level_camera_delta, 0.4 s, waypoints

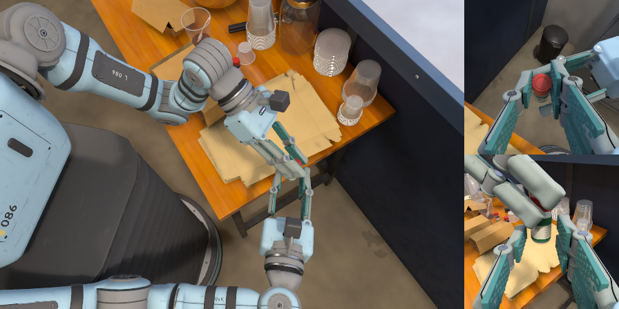R 52 606 201, 15 20 97, 98 8 -17, 36. L 57 565 217, 59 64 -50, -47 -22 -85, 21. Camera 860, -9 92 39, 100 10 0

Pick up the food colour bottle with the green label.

R500500500500500500464 L500500500500500500479
